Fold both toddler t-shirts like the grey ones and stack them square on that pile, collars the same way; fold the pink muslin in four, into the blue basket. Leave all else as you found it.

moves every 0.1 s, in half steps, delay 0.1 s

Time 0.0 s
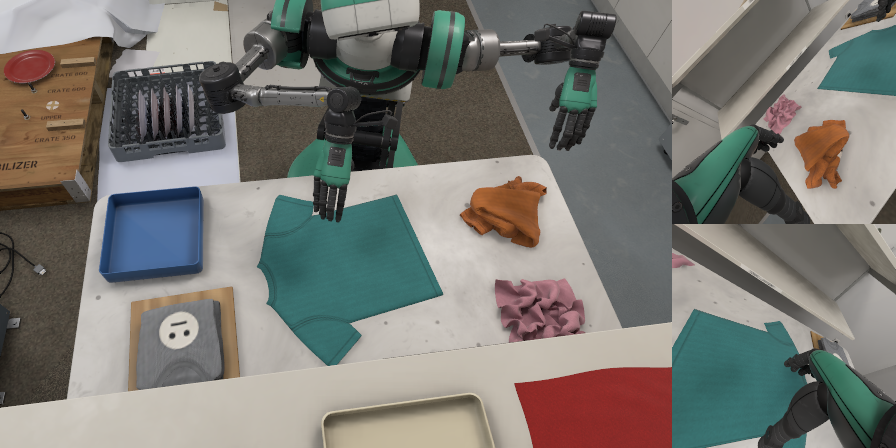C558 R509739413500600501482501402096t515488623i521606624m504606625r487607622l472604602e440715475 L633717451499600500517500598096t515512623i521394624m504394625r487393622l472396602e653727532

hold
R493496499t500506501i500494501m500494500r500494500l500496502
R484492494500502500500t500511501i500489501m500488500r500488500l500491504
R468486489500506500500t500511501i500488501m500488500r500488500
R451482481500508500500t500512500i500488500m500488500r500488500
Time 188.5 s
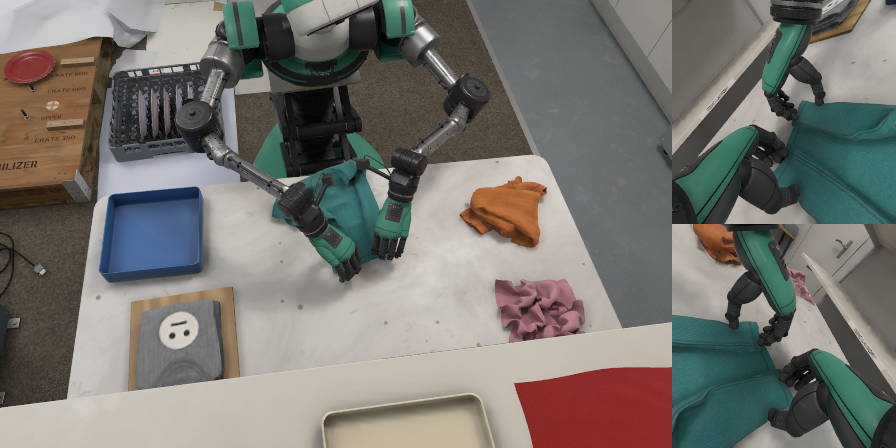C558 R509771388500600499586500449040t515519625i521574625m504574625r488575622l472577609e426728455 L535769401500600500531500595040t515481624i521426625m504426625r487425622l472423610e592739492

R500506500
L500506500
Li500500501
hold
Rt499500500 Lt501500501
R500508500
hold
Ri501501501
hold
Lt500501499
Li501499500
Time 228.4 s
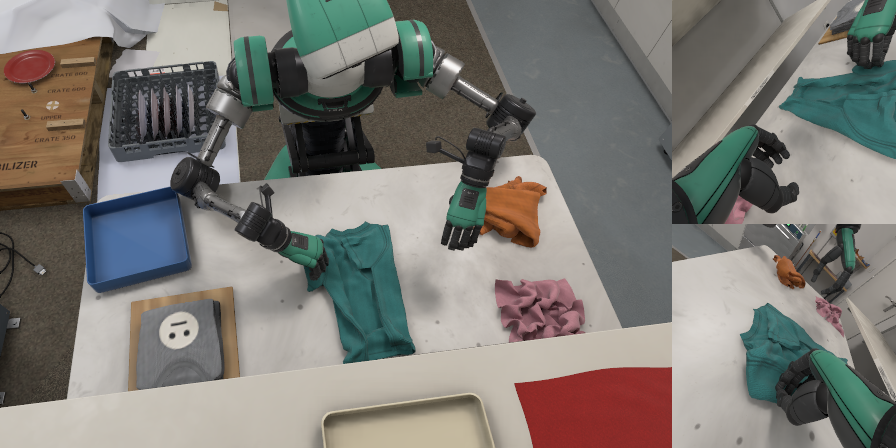C558 R491768385500600497600500501000t516546620i521556624m504557623r488557622l472558609e418758438 L571746395501600500530500595036t515478624i521428626m504428626r487428622l472426610e619741478

Rt501506498i499493498m500498500r500498500
Ri500493498
Rt501507498m500499500r500499500l500499500
R497502499t499484504i501508501m500508502r500508500l499509500
hold
Rr500508500l500507500
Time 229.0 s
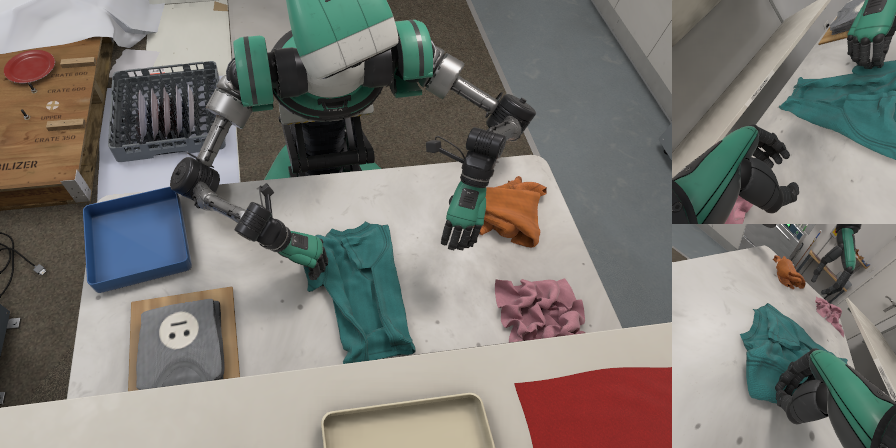C558 R490768385500600497600500501002t515541622i521558624m504559624r488558622l472560609e418758438 L571746395501600500530500595036t515478624i521428626m504428626r487428622l472426610e619740478

R499502498r500504500l500503500
hold
R499492498l500501500 L497492499
R498474501497500499500e508480507 L498472501e487492500
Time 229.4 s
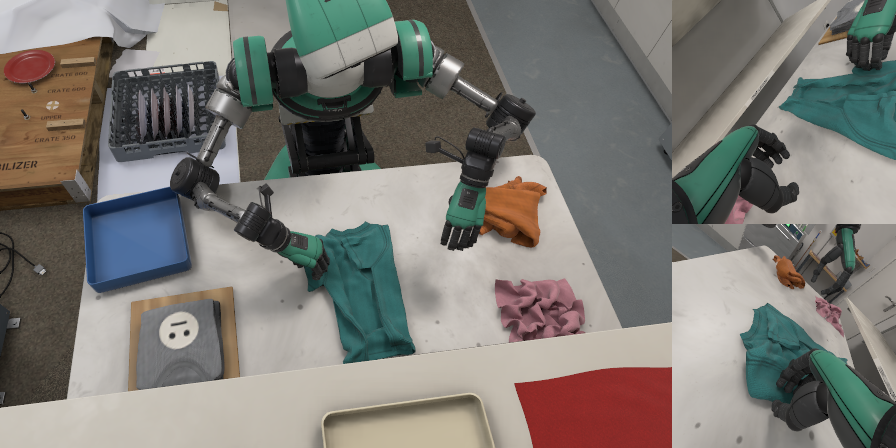C558 R490768385500600497600500501018t515531624i521563625m504563625r488564622l472566609e418758438 L571746395501600500530500595036t515478624i521428626m504428626r487428622l472426610e619740478

R499454503e512458516 L499452503497500499500e479478503
R500440504e515442517 L499440507e477464507
R500446504e518446514 L500448504e476464505
R499458498e516450515 L501460497e478464506
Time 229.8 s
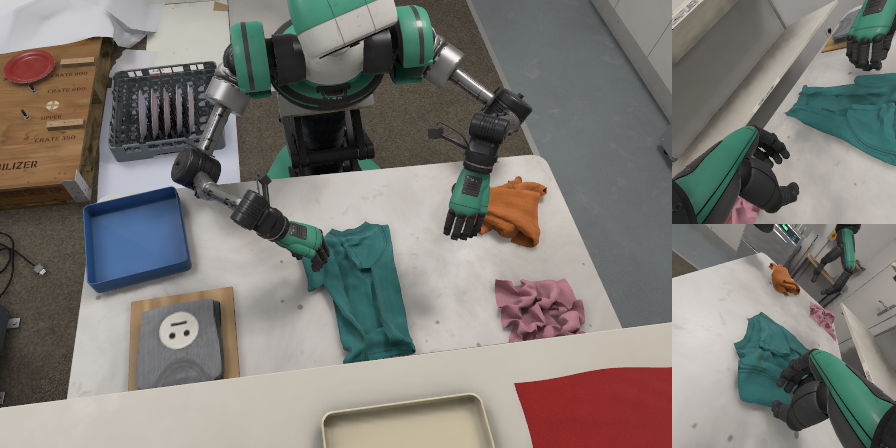C558 R490757386500600496600500501018t515530624i521563625m504563625r488564622l472566609e421750440 L571734396501600499530501595036t515478624i521428626m504428626r487428622l472426610e615736478

R501468497e514452516 L500468496e479466508
R501478497e513456518 L499478498e480472509
R500492500503500501500e512470516 L501492497502500499500e482484509
R500504500e508492507 L501506497503500501500e488500503
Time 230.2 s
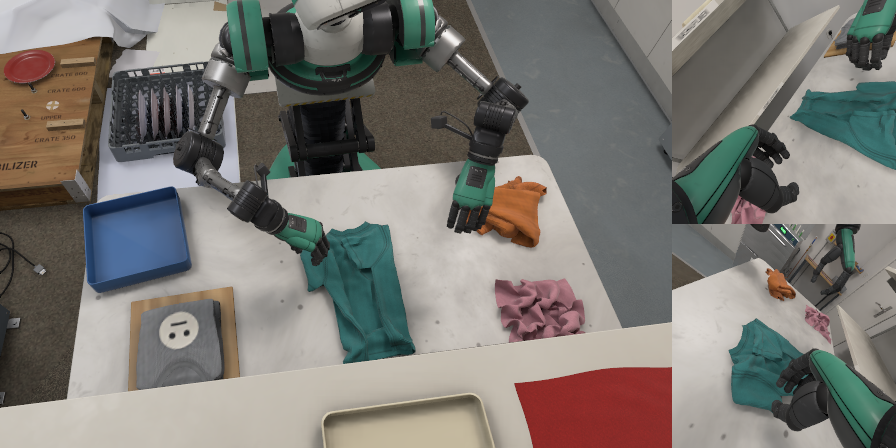C558 R490750385500600496600500501018t515530624i521563625m504563625r488564622l472566609e424740443 L571727395501600499531500595036t515478624i521428626m504428626r487428622l472426610e610728479

hold
R501502497
hold
hold
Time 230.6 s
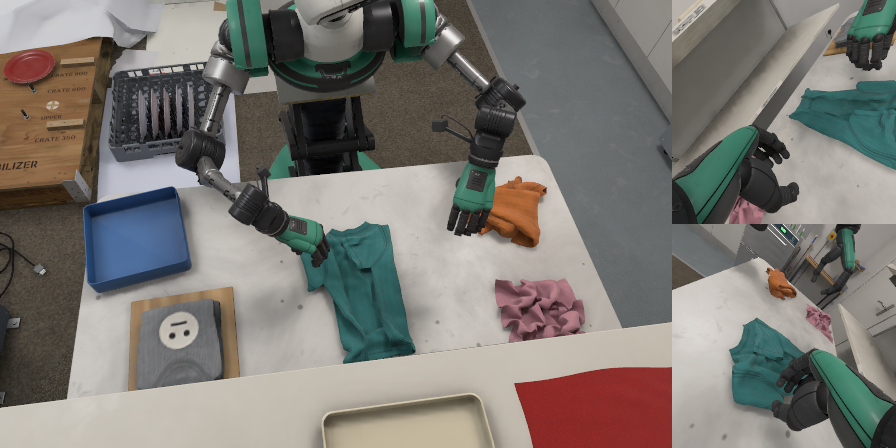C558 R490751385500600498600500501018t515530624i521563625m504563625r488564622l472566609e425739444 L571729394501600501531499595036t515478624i521428626m504428626r487428622l472426610e609728480

Re487488500
Re468470498
Re459456497
Re460452499
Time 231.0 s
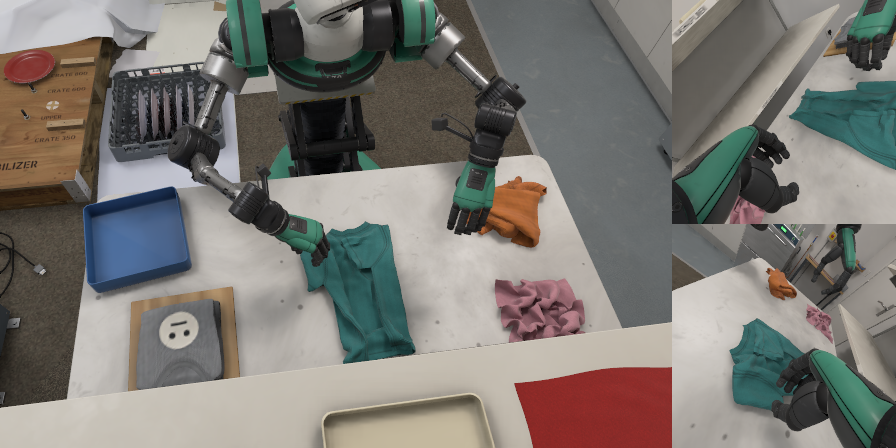C558 R490751385499600497600501501018t515530624i521563625m504563625r488564622l472566609e422735444 L571729395501600500531499595036t515478624i521428626m504428626r487428622l472426610e609728480

Re464450499
Re469452499
Re473452499
R501500502e476450500
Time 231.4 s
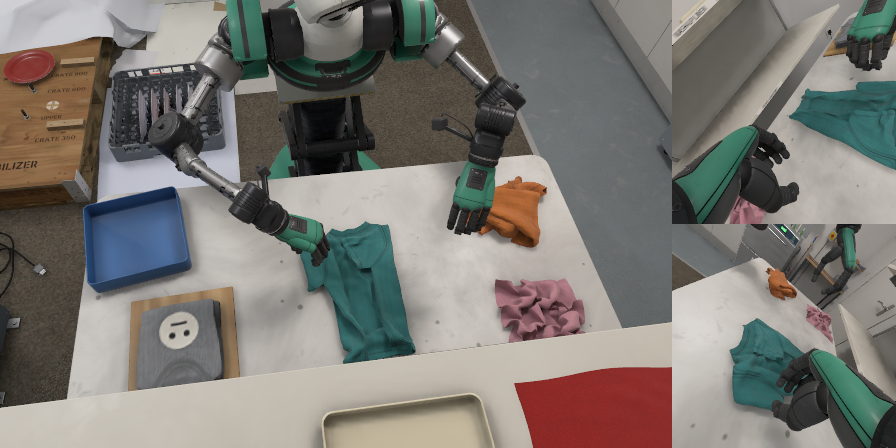C558 R490751385499600497600501501018t515530624i521563625m504563625r488564622l472566609e414725443 L571729395501600500531499595036t515478624i521428626m504428626r487428622l472426610e609728480

Re480450500
Re484452499
Re487452500
Re491458500
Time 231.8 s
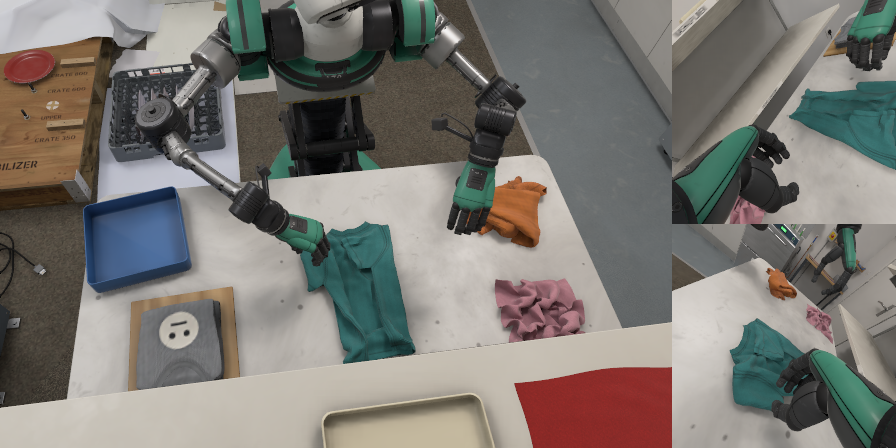C558 R490751385499600497600501501018t515530624i521563625m504563625r488564622l472566609e410714443 L571729395501600500530499595036t515478624i521428626m504428626r487428622l472426610e609728480

hold
hold
hold
hold
R500508500t500494500i500506500m500506500r500506500l500506500 L498508501
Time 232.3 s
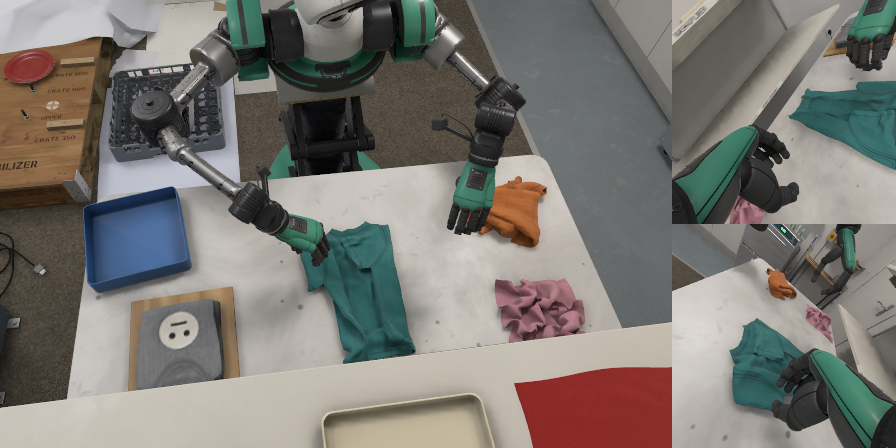C558 R490751385500600497600500501018t515530624i521563625m504563625r488564622l472566609e409709443 L571729395501600500531499595036t515478624i521428626m504428626r487428622l472426610e609728479

R498520501 L498518501
R499534503502500499500 L501532502
R500544504 L501542502
R502550504502498499500e503514501 L498548501
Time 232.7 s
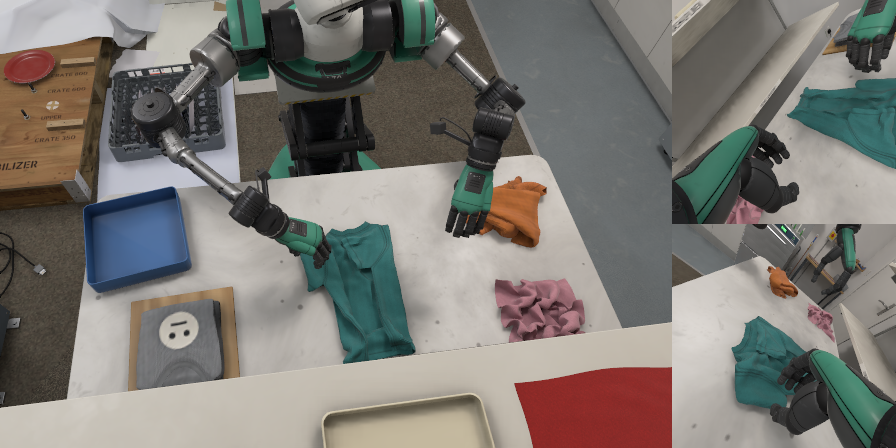C558 R490755385500600498600500501029t515525624i521569625m504569625r488570622l472571609e409710443 L571733395501600501530499595036t515478624i521428626m504428626r487428622l472426610e609730481

R500548504504498500500e504512500 L499546503498500501500
R499536503 L501534502
R499526503 L501524502
R500512500 L500512500
